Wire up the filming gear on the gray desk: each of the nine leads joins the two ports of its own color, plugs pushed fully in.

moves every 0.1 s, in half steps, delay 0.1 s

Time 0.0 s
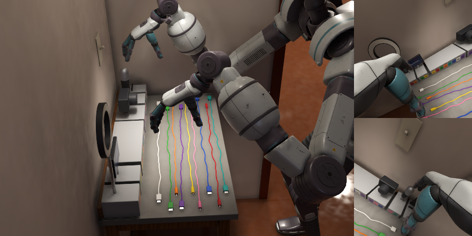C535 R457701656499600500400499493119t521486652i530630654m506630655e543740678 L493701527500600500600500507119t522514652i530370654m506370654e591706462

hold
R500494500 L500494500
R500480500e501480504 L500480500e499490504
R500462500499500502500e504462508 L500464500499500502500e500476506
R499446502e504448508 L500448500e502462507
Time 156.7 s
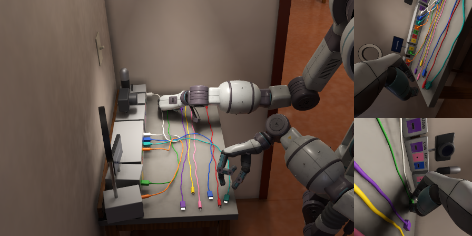C535 R479767655488566574401486496001t518543653i524575655m509554589e625736625 L535753511471576442595514472009t521463653i523421655m509445593e639733441

Rm500500496
hold
R500506500m500500496
R501500498
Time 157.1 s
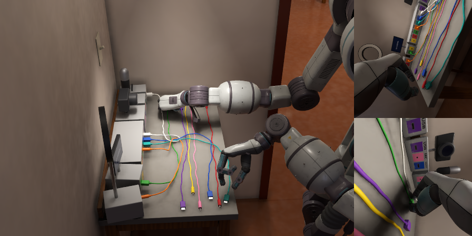C535 R479767655487566574401486496001t517543653i524575655m509554584e625736625 L535753511471576442595514472009t521463653i523421655m509445593e639733441

R501492496m500500497
R500480494m500501498
R499468489498498499500t504511497i502489497m500501498
R500466481497494497500t504508498i501492498m500502498
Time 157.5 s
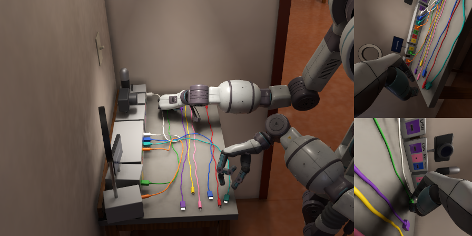C535 R479766654488566574401486496002t518542653i524575655m509554580e625736625 L535753511471576442595514472009t521463653i523421655m509445593e639733441

R501468471492488491500m500501499
R500466460490480486500
R499466451487474481500m500500501
R500470448486472479500t503511497i502489497
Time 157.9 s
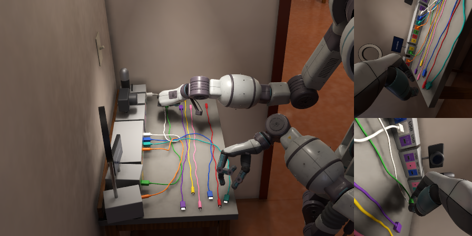C535 R478758648485570569401491487003t520542654i524575655m509556579e625735628 L535753511471576442595515472009t521463653i523421655m509445593e639733441

R498468445486472479500t503512497i502488497
R499470443486472477500t502513496i502486496m500500499
R500474439488472477500t503515495i502485495
R503476436490470480500t503516495i502484495
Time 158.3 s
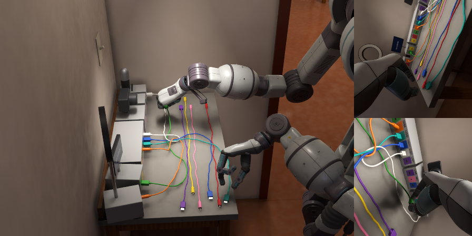C535 R478752635483579559406504467003t520542653i524575656m509556579e620731635 L535753511471576442595514472009t521463653i523421655m509445593e639733441

R506478433491468481500
R507482431493468481500
R505484430497468484500
R506492427497466489500
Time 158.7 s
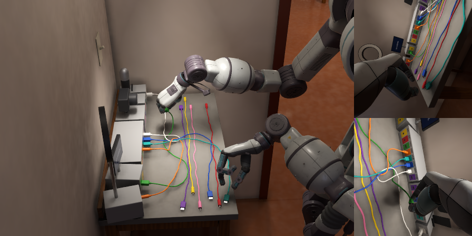C535 R479747621481584551417514446003t519542653i524574655m509556578e614728638 L535753511471576442595514472009t521463653i523421655m509445593e639733441

R505496424497464495500
R505502424498464499500
R504502426497464501500
R503506430498464508500
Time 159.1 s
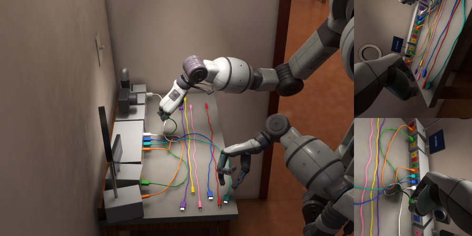C535 R480746605472585545434517427003t519542653i524574655m509556578e611726638 L535753511471576442595514472009t521463653i523421655m509445593e639733441

R498508432496466511500
R497514436495466515500
R494512439493466517500
R491516443490468518500
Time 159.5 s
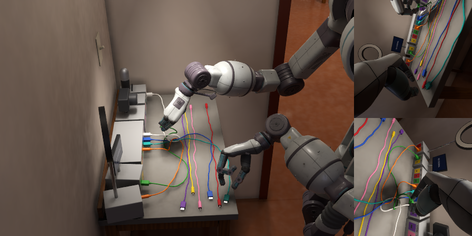C535 R479747590455582535453512412003t519542653i524574655m509556578e612727639 L535753511471576442595514472009t521463653i523421655m509445593e639733441

R486514443490470520500
R484514445487470521500e508502502
R481514446487472521500
R479516447485472520500
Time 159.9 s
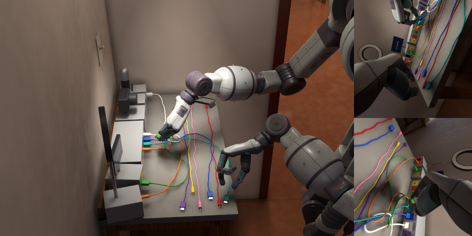C535 R476750576438577518474501404003t519542653i524574655m509556578e613727640 L535753511471576442595514472009t521463653i523421655m509445593e639733441

R478514449485474520500
R483512461486480517500
R488508473488486511500
R493504487494492506500
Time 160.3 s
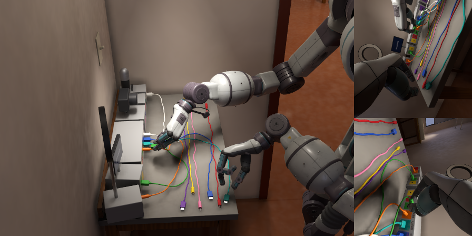C535 R471752565427568499492489401003t519542653i524574655m509556578e611725641 L535753511471576442595514472009t521463653i523421655m509445593e639733441

R497502495t505512497i502489497
Rt504508498i501493498
Rm500500501
hold
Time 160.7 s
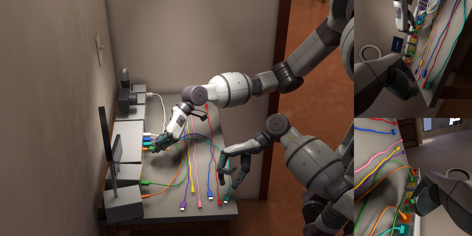C535 R470752563425566494496486401003t520542653i524575656m509556578e610725642 L535753511471576442595514472009t521463653i523421655m509445593e639733441

hold
hold
R501502498
hold
hold
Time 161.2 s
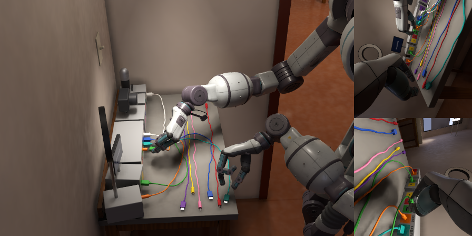C535 R470753563425566494496486401004t520541653i524575655m509556579e610725642 L535753511471576442595514472009t521463653i523421655m509445593e639733441

hold
R501514504499498502500t503510497i501491497
R499528510t503511497i501490497
R495532509t504512497
R491522503
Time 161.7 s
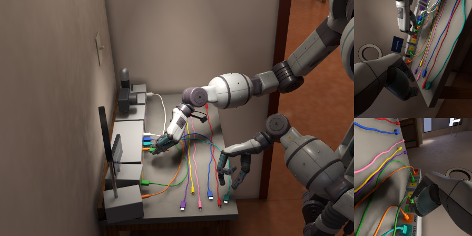C535 R470757564425565493497486401003t520541653i524575655m509556579e611725642 L535753511471576442595514472009t521463653i523421655m509445593e639733441

R490514499m500500499
R490508499
R490502499
R492502500
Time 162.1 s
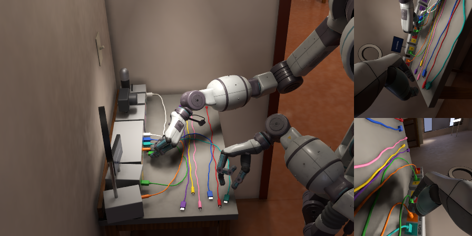C535 R468759564425565493497486401003t520542653i524575655m509556579e609725641 L535753511471576442595514472009t521463653i523421655m509445593e639733441

R492502500
R492500500
R494498500
R496500501
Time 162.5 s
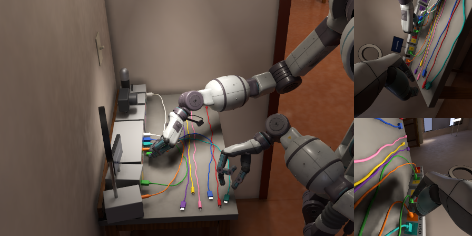C535 R466759564425565493497486401003t521542653i524575655m509556578e608724641 L535753511471576442595514472009t521463653i523421655m509445593e639733441

R496500499
R497502497t502511497i502489497
R497502495498500499500
hold
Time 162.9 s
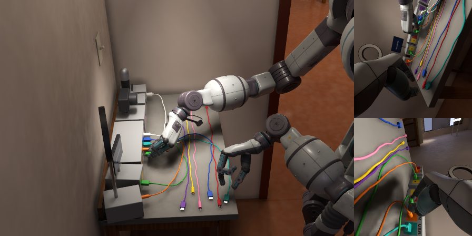C535 R465759564425565493497486401003t521542653i524575655m509556578e607724640 L535753511471576442595514472009t521463653i523421655m509445593e639733441

R499500497
R498500499498500499500
R499500502497500501500
R498500506497500501500
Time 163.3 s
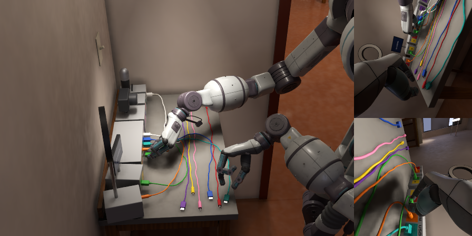C535 R465760563425566492497485401003t520542653i524575655m509556578e607724640 L535753511471576442595514472009t521463653i523421655m509445593e639733441

R498502506
R497500503496500499500
R496502501494500500500t502512497i501487496
R492502498t502514496i502485495
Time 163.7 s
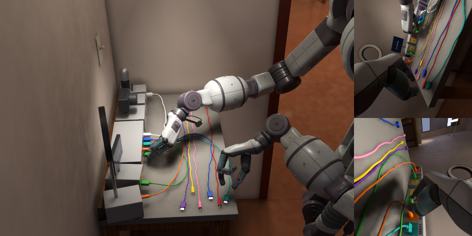C535 R465759564425565491497483402003t520542653i524575656m509556578e607724640 L535753511471576442595514472009t521463653i523421655m509445593e639733441

R494502498497500501500t503516495i503483494
R496500501t503519494i503481493
Rt503521493i503480493
Rt503522493i503479493
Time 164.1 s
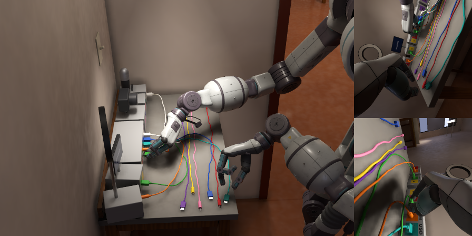C535 R464759564424565490497481402003t520542653i524574655m509556578e607724640 L535753511471576442595514472009t521463653i523421655m509445593e639733441

R496502501498500499500t504525491i504476491
R492504504496494499500t505532487i506469486
R489504507494490500500t506533487i506468486
R487504507494490500500
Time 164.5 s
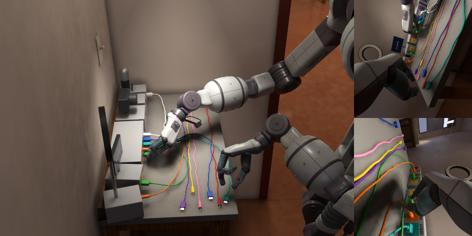C535 R464760564425565488498479402002t520543653i524574655m509556578e607724640 L535753511471576442595514472009t521463653i523421655m509445593e639733441

R486504506494494500500i506467485
hold
Rt505532487
R489506503
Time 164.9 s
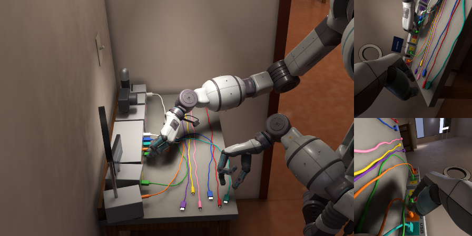C535 R464759564425564482503476403001t520544653i525575655m509556578e605723640 L536753511471576442595515472009t521463653i523421655m509445593e639733441

hold
Rt506535485i506464483
R486506504497498501500t506537484i506461481
R484506503496496501500t507538483
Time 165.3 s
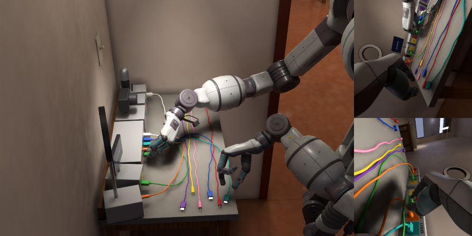C535 R464760564425564482503476403001t520544653i525575655m509556578e606723640 L536753511471576442595515472009t521463653i523421655m509445593e639733441

R482508505496498501500t507538483
R480508504496498501500
R475510505
R472510504498500499500
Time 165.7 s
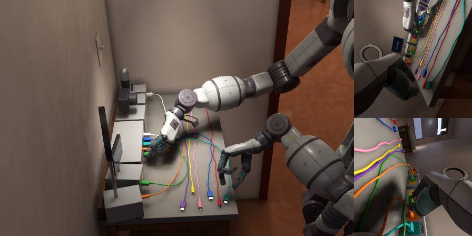C535 R464759564426563479504473404000t520545653i525575655m509556578e605724639 L536753511471576442595515472009t521463653i523421655m509445593e639733441

R472510504
R469510505
hold
hold
hold
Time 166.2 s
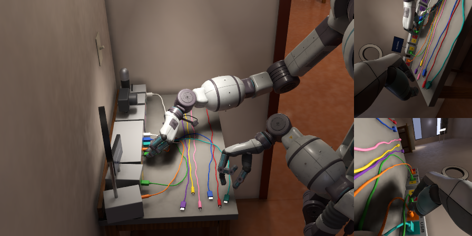C535 R464759564426564479504473404000t520545652i525575656m509556578e605723639 L536753511471576442595515472009t521463653i523421655m509445593e639733441

R479508502506500502500t506535485i506462482
R485506502514500502500t505531487i505465484
R492504500516500503500t505529488i505468486
R496502499512500502500t504527489i504470487
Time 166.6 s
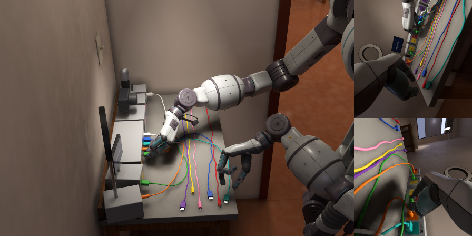C535 R463760564426565483504479402000t520545652i525576656m509556578e604723641 L535753511471576442595515472009t521463653i523421655m509445593e639733441

R498502499508500500500t505526490i504471488
Rt505525491i505472489
Ri504473489
Rt505525491
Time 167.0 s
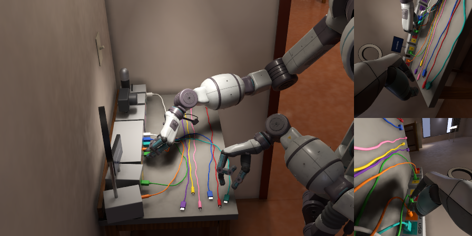C535 R464760564425565487504484401001t520544653i526575656m509556578e604722642 L535753511471576442595514472009t521463653i523421655m509445593e639733441

Rt505529489i503470487
R494500505498498493500t508537483i508463482
R494498506497498489500t507538483i505461481
R494500505498498485500
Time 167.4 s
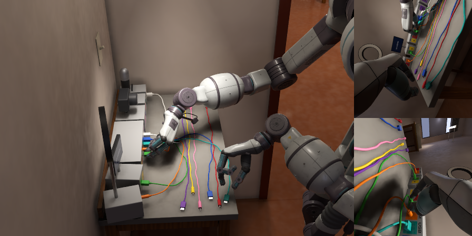C535 R463759565427567486504483402000t519545653i526575655m509556578e603721642 L535753511471576442595514472009t521463653i523421655m509445593e639733441

R492500504500498487500t508537483i506461481
R494500500500498492500
R493502496
R492502498
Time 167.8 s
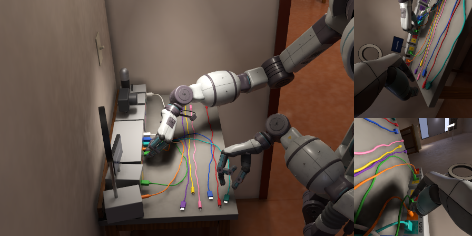C535 R463759565433572485504482402000t518545653i525575655m509556578e600719642 L535753511471576442595514472009t521463653i523421655m509445593e639733441

R491504501
R487504502498500499500
R483506501496500499500
R480508502496500501500
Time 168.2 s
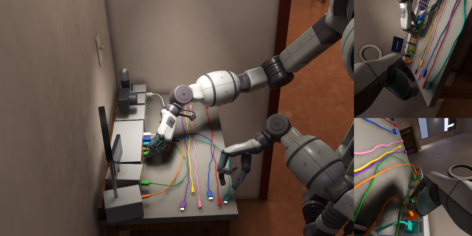C535 R463759565433572484504481402000t519545652i525575655m509556578e599719642 L536753511471576442595515472009t521463653i523421655m509445593e639733441

R478508504496500501500
R479510502
R479510502
hold
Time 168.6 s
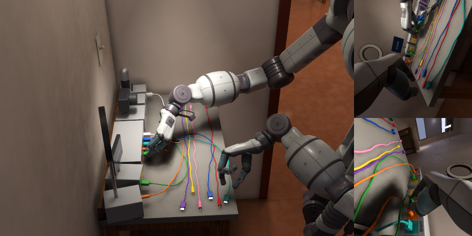C535 R463759565433572482504479402000t519545652i525575655m509556578e599719641 L536753511471576442595515472009t521463653i523421655m509445593e639733441

hold
R487506500t503519493i502479492
R496502501499500502500t499500500i500499500
R507504498501502511500t500499500i500501500
R518508497504504520500
R526510496505504525500t501499500i500500499
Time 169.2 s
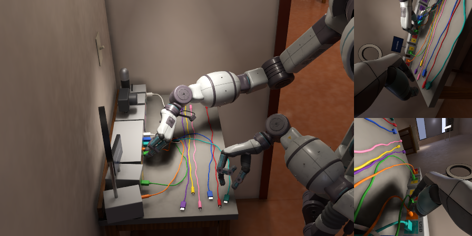C535 R463759565431570482504479402003t518544653i525577656m509556578e601720642 L535753511471576442595514472009t521463653i523421655m509445593e639733441

R528508496505504525500
R526508498507506525500t502497500i500502500
R521508498505506523500t502497500i500503500
R515506498504502514500t501498500i500502500
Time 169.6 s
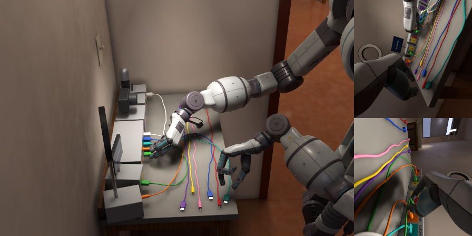C535 R468760565419557488504484401005t519542653i525578655m509556578e612725642 L535753511471576442595514472009t521463653i523421655m509445593e639733441

Rt501498500i499499500m500499506
Rt502498501m500498509
Rt502500501i499498500m499499513
Rt502504501i500495500
